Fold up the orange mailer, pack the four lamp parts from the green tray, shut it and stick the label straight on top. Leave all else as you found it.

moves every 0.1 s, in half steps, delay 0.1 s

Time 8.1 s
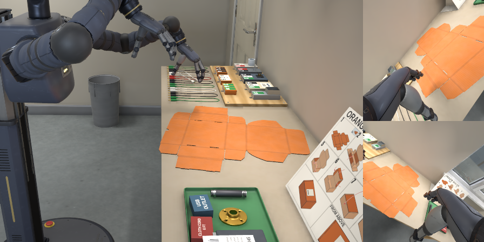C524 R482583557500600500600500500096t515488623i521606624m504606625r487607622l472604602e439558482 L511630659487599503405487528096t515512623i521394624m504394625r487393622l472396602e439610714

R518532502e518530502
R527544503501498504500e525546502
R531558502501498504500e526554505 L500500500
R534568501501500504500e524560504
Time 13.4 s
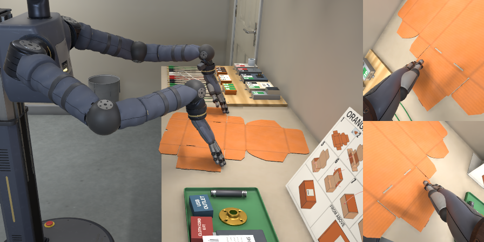C524 R513662547454589500589546499030t556604575i526640601m504657598r483645597l460621587e452610494 L527662663456589513415454525032t556396574i527356597m504343598r482355597l460378587e453615695

R468502502m500496505 L437502504m501505505
R467502503m500495506 L437502504m502505505e461506546
R467502503 L437502506m502505505
R465502503m500495506 L435502505m501504505
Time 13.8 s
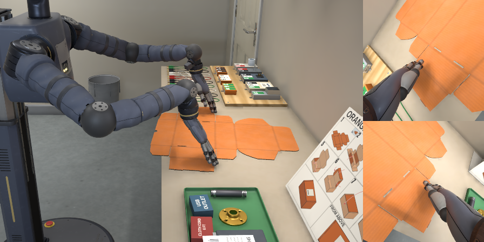C524 R508662548454589500589546499030t556604575i526641601m504656599r483645597l460621587e450610491 L516662664457589513415455525030t556396574i527356597m504346600r482355597l460378587e447617702

R466502501m500494506 L435504505m501504505
R468504502m500494507 L437502506
R468504502m500494506 L437502504
R467504503m500495506 L437504504
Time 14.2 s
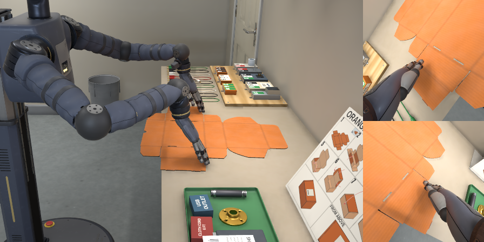C524 R501662548454589500589546499029t556604575i526641601m504654601r483645597l460621587e447611488 L503662665457589513415455525030t556396574i527356597m505346601r482355597l460378587e438618711

R470504502m500494506 L441504505m500504505
R474504502 L450504504
R483504500m501494506 L465504503m500505506
Rm501495506 Lm500505506
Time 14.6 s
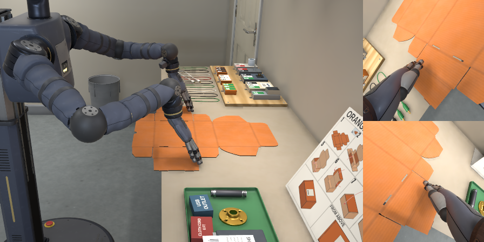C524 R496662549455589500589545499028t556604575i526641601m504653602r483645597l460621587e445611486 L491662666457589513414455525030t556396574i527356597m505345601r482355597l460378587e430617717

Rm501495506 Lm500505505
Lm500504505
Rm501495505
R496496492500490506500 L496496494501490504500m500505505
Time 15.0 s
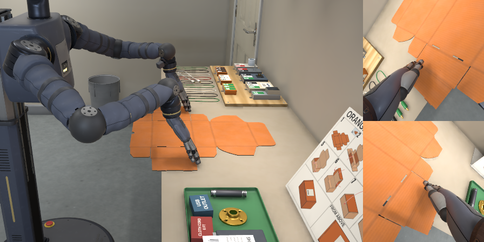C524 R495662549455589500589545499028t556604575i526641601m504653603r483645597l460622587e444611485 L489662666457589513415455526030t556396574i527356597m505345601r482355597l460378587e429617718

R498484480500474506500 L495484484501474504500m500508508
R497476478500468500500m500497504 L501480484498474499500
R493470485501470492500m500501500 L512486496494488492500m500501500
R481472500503472486500m499504496 L521496513491504484500m500495495
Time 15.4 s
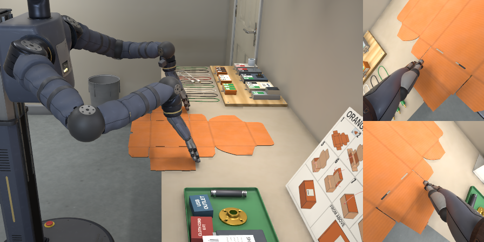C524 R495659545455589493588546512026t556604575i526641601m505649607r483645597l460622587e443609483 L489659663455589507412455514027t556396574i527356597m505352608r482355597l460378586e430617717

R473476512506474483500m500503496 L527504526486518478500m500494494
R466486526506476483500m500503496 L534510531485524476500
R460494535506476489500e489496490 L538512530485524476500
R455502546506476494500m500501499 L541514529485524476500
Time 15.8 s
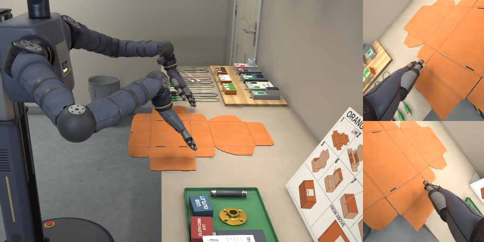C524 R490654547468594488589534531028t556604575i526641601m505653603r483645597l460622587e438608479 L495660667469595502409470527030t556396574i527356596m505347603r482355597l460378586e424616721

R448510554507474492500 L543514529486524474500
R442514563507470492500 L544514526486524474500
R442514563509470492500 L545516522486524474500
R444512563509470492500 L549518517484524473500
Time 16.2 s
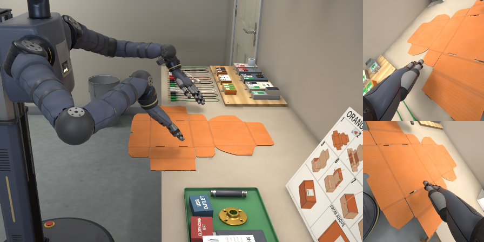C524 R478656561477596487581526553029t556604575i526641601m505654602r483645597l460622587e438611480 L507663674489599494412493548030t556396574i527356596m505347602r482355597l460377586e419618723

R446514564506470494500 L550520513484524473500
R448514565506470494500 L552522509485524476500
R450514565507470492500 L556522509485524476500
R451514568509470492500 L557520507486524474500l500499498
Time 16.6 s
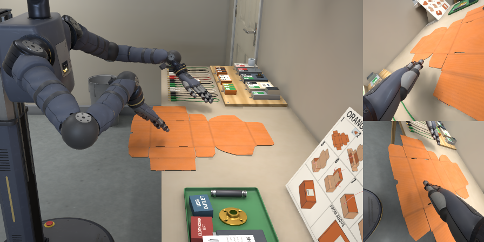C524 R468659573484598488570520569029t556604575i526641601m505654602r483645597l460622587e440615483 L517667676504599484422513561030t556396574i527356596m505347602r482355597l460377586e421622719

R451514568509470492500 L558520503488526475500
R454514565507472492500e521524539 L561520502488526475500
R460512562506472494500 L561520502486524474500
R469514553506478496500 L547526497488518479500l499498498
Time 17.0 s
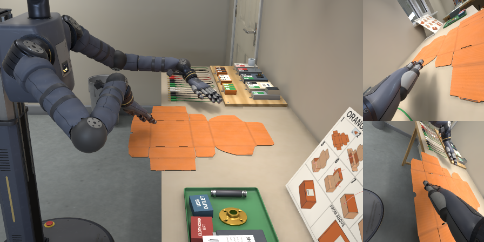C524 R457662587493599491553512584029t556604575i526641601m505654602r483645597l460622587e444621491 L530671676518594471438533571030t556396574i527356596m505347602r482355597l461378587e431629708

R478520539504486495500 L530530491494512487500
R486526529503492497500 L515528493500506494500l499498497
R490534522 L504520495
R494534517 L499512497l500500499
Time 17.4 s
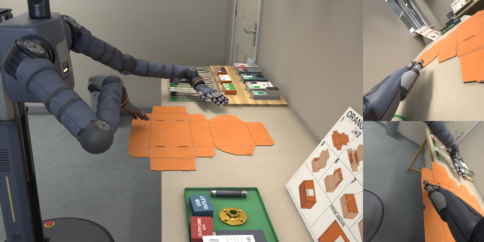C524 R453666597498600493543507590029t556604575i526641601m505654602r483645597l460622587e446626498 L538677675524590463450544575030t556396574i527356596m505347602r482355597l460377585e442630697

R499528510 Ll500501501
R502526505
R504524501
R506524500
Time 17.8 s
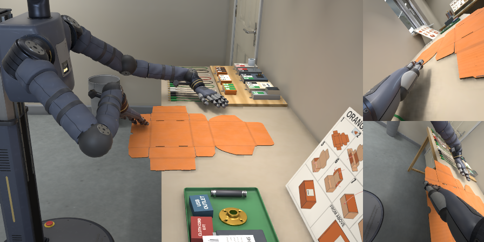C524 R452673600497600493543507590029t556604575i526641601m505654601r483645597l460622587e445630500 L538679674525590464450544575030t556396574i527356596m505347602r482355597l460377585e442630697

R506524500
R503518499
Rm499499500
hold
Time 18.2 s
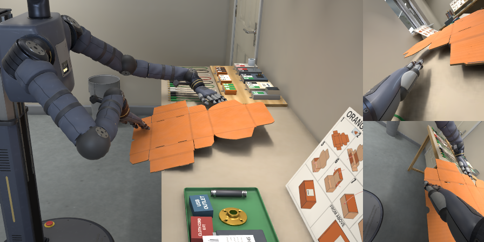C524 R453677600498600494543507590029t556604575i526641601m505654601r482645597l460622587e443632500 L538679674524590464450544575030t556396574i527356596m505347602r482355597l460377585e442630697

Rm499499501
Rm499498502r500499501
Rm499499501
Rm499498503 L505500485
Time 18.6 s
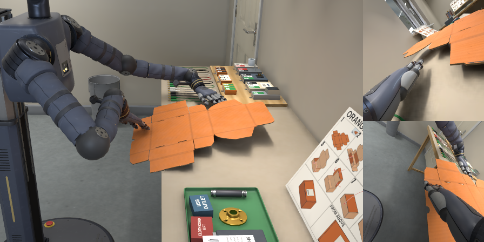C524 R453677600498600494543507590029t556604575i526641601m505654601r482645597l460622587e443632500 L538679674524590464450544575030t556396574i527356596m505347602r482355597l460377585e442630697

Rm499498503r500499502 L514500460
L519500443
L521500438
Rr499500500 L521500439
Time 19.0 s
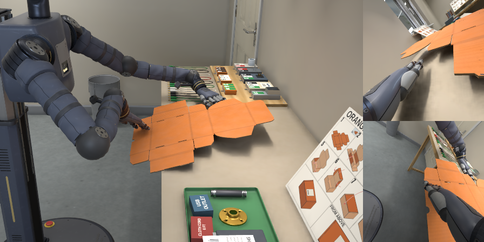C524 R453677600498600494543507590029t556604575i526641601m504654602r482645597l460622587e443632500 L541679667524590464450544575030t556396574i527356596m505347602r482355597l460377585e444631694

L521500439498502499500
Rr500499501 L520500441e520496473
Rr500499500 L520500441e519494475
R500492500 L515500456
